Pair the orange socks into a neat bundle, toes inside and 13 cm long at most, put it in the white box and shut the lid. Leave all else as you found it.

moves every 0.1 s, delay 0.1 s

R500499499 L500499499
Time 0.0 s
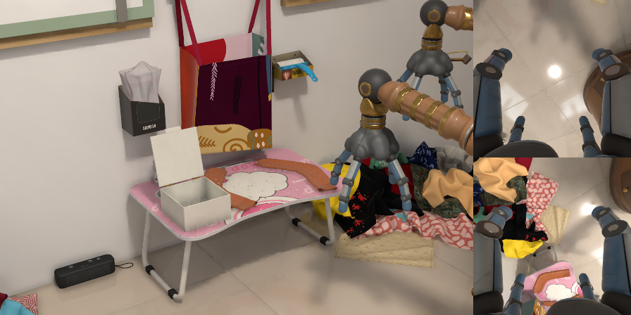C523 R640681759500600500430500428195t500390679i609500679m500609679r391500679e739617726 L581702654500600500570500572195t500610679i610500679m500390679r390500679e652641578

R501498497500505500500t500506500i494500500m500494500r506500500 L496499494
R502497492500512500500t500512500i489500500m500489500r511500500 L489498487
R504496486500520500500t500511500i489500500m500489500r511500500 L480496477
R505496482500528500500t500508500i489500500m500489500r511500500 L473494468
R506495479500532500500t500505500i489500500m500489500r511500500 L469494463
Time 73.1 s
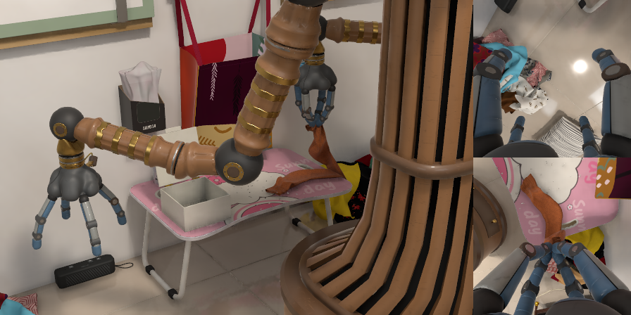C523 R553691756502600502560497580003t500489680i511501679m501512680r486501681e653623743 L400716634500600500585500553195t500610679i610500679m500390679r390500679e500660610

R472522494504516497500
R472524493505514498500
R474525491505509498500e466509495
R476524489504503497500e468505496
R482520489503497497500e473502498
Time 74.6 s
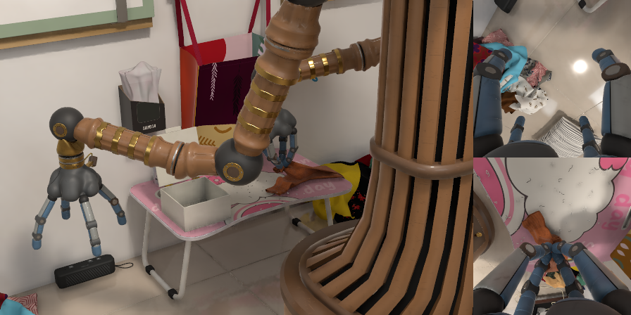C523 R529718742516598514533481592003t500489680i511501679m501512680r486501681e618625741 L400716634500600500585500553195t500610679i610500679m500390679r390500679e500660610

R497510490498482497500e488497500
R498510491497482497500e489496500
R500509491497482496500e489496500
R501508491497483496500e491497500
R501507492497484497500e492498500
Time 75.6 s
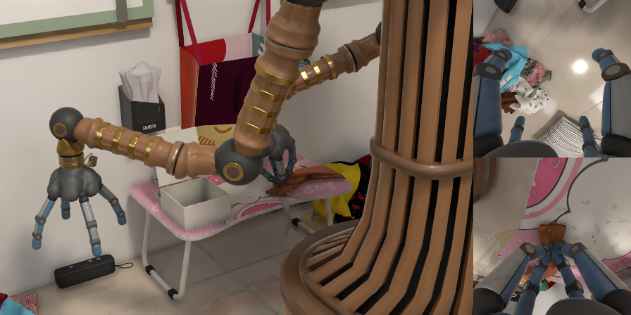C523 R528728733520597517473489596003t500489680i511501679m501512680r487501681e610622741 L400716634500600500585500553195t500610679i610500679m500390679r390500679e500660610

R499495498t500491499i508499498m499507498r495499497
R496494495t500481501i517499500m498517499r485499498
R494494492500500501500t500482500i518500501m498519500r483500499
R493495490499500501500t500490500
R492496490499500502500i505500501m500506501r494500501
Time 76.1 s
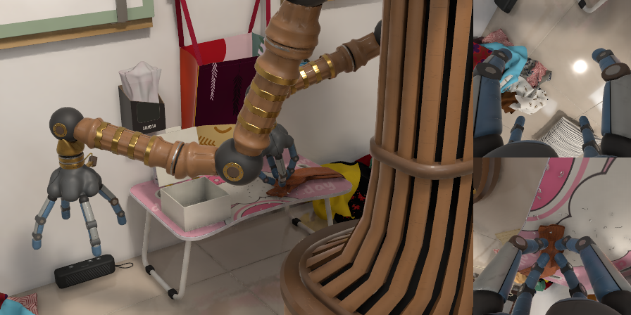C523 R527726731519597516471490595032t500472680i525500678m500524678r476500678e609622741 L399716634500600500585500553195t500610679i610500679m500390679r390500679e500660610

R492498490499500502500e494500498
R494499491e494499499
R497499495499500501500m500499500
R499499497
hold
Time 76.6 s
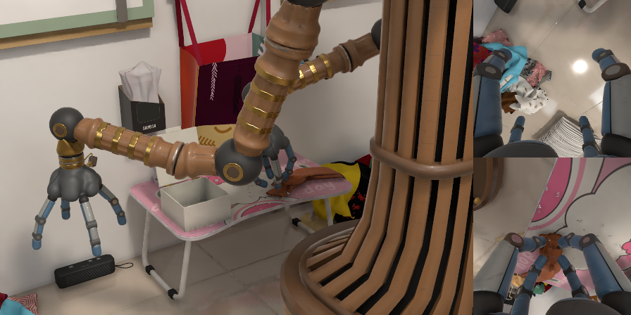C523 R523725726517598514471491595041t500470679i530500679m500530679r470500679e607622740 L399716634500600500585500553195t500610679i610500679m500390679r390500679e500660610

hold
hold
hold
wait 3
R503497503499502501500
R506495507497505503500
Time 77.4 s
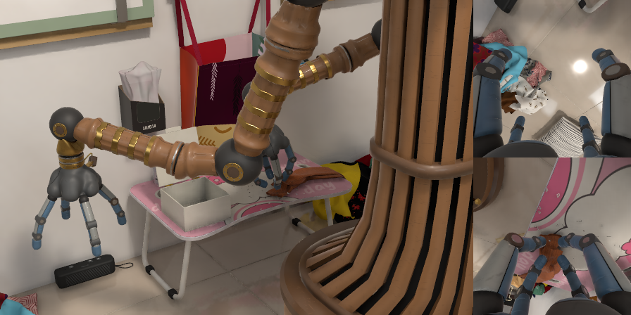C523 R523725726517598514471491595040t500470679i530500679m500530679r470500679e607622740 L399716634500600500585500553195t500610679i610500679m500390679r390500679e500660610

R510495512495506507500
R513497516493506509500
R513501517493504510500
R512504515494501509500e534503502
R508509511497500506500
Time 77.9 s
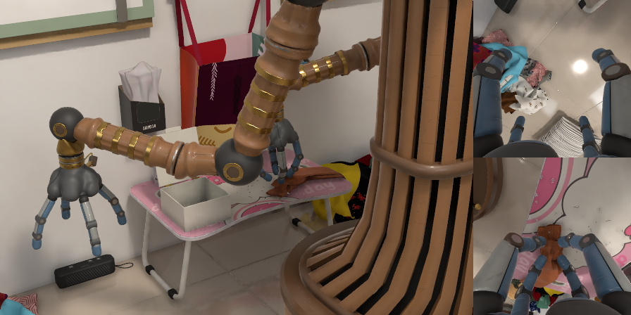C523 R528724733504600502481499598040t500470679i530500679m500530679r470500679e626624743 L400716634500600500585500553195t500610679i610500679m500390679r390500679e500660610

R504513506499500503500
R502515501
R501513500
R500508499
hold
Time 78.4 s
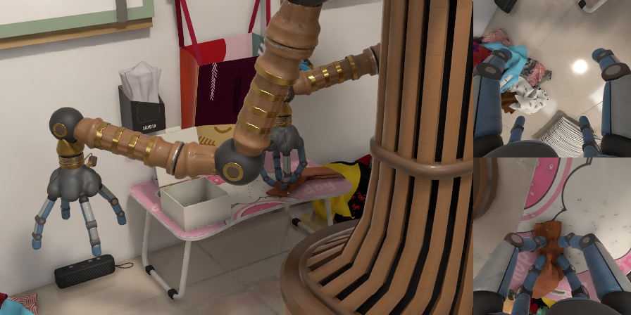C523 R529731735500600500481500598040t500470679i530500679m500530679r470500679e628627741 L399716634500600500585500553195t500610679i610500679m500390679r390500679e499660610

hold
Rt500504500i496500500m500498501r503500500
Rt500506500i494500500m500495501r506500500
Rt500506500m500495500
Rt500506499i494500499m500493499r506500499
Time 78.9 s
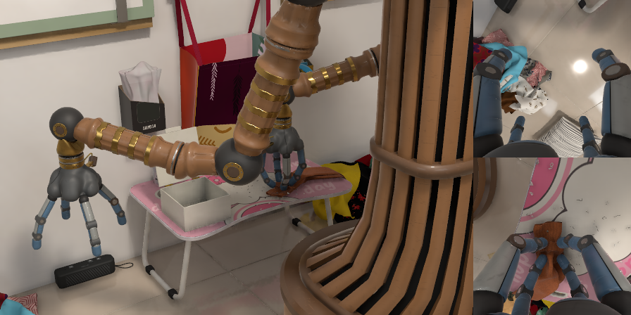C523 R529731735500600500481500598031t500475679i525500679m500526680r474500679e628627741 L400716634500600500585500553195t500610679i610500679m500390679r390500679e500660610

Rt500506499i494500499m500493499r506500499
Rt500506500i494500500r505500500
Ri495500500m500495500r505500500
Rt500505500i495500500m500495500r505500500
Rt500506500i494500500m500495500r506500500
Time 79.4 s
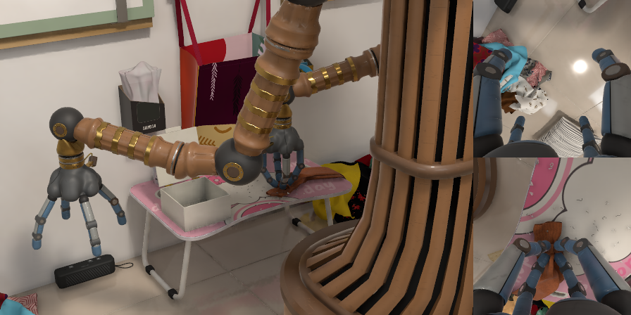C523 R529731735500600500481500598015t500483679i517500679m500518679r481500679e628627741 L400716634500600500585500553195t500610679i610500679m500390679r390500679e500660610

Rt500506500i495500500m500494500r506500500
Rt500506500i494500500m500494500r506500500
Rt500507499i493500499m500494499r507500499
Rt500508498i492500498m500492498r509500498
Rt500503498i494499498m500491498r505499498
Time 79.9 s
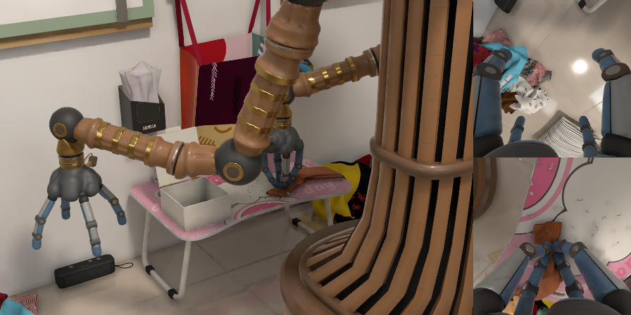C523 R529731735500600500481500598007t500488681i514501682m500515681r484501682e628627741 L400716634500600500585500553195t500610679i610500679m500390679r390500679e500660610

Rt500508496i490499495m500491495r510499495
Rt500512494i485500492m500486492r515499492
Rt500515492i481500489m500483489r519500489
R501499500m501482490
Rr519499490
hold
R500499500
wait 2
R501499499
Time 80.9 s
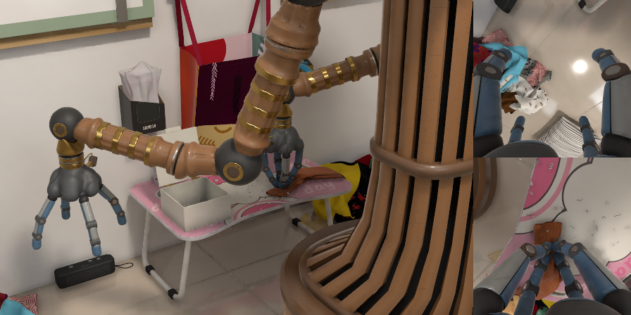C523 R529731735500600500481500598006t500488681i513501681m500514681r485501681e628627741 L399716634500600500585500553195t500610679i610500679m500390679r390500679e500660610

hold
R500499500
R500499500
hold
R501498500
hold
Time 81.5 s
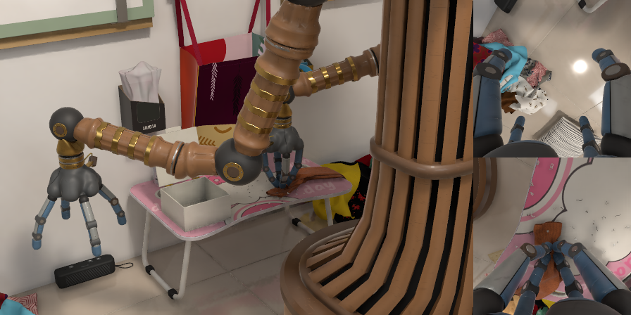C523 R529731735500600500481500598006t500488681i513501681m500514681r485501681e628627741 L400716634500600500585500553195t500610679i610500679m500390679r390500679e500660610

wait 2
R500498499
R498493497
R497489494e496496504
R494489490
R492492487
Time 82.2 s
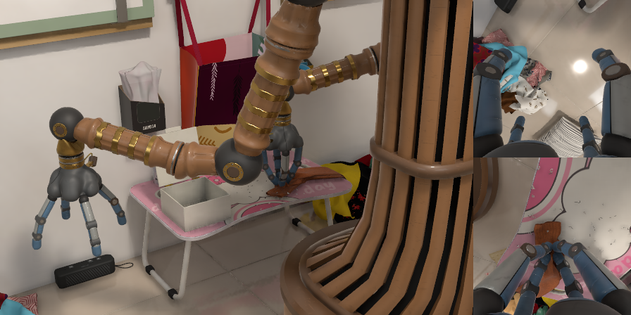C523 R528728733500600500481500598006t500488681i513501681m500514681r485501681e627626742 L400716634500600500585500553195t500610679i610500679m500390679r390500679e500660610

R491496486500499500500
R490500484500497500500
R490502485
R493502488500498500500
R496501493
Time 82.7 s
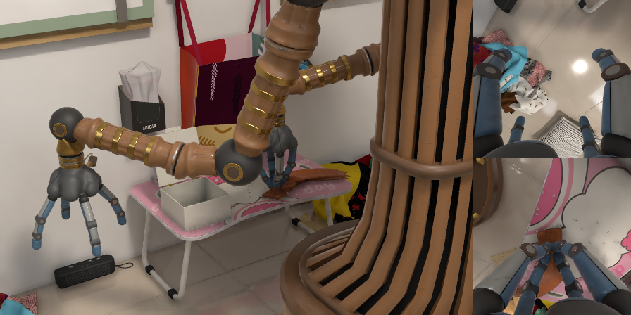C523 R524727726500600500478500598006t500488681i513501681m500514681r485501682e623627740 L399716634500600500585500553195t500610679i610500679m500390679r390500679e499660610

hold
hold
hold
hold
hold
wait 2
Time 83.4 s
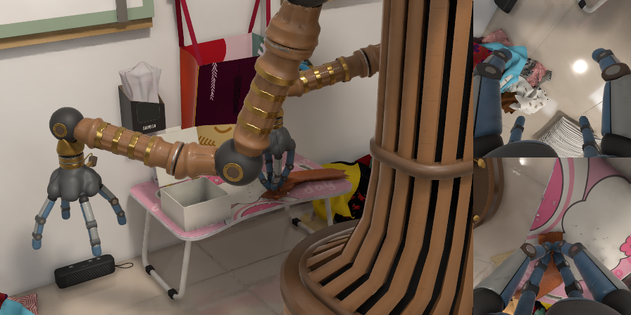C523 R523727724500600500477500597006t500488681i513501681m500514681r485501682e621627740 L400716634500600500585500553195t500610679i610500679m500390679r390500679e499660610

hold
hold
hold
hold
hold
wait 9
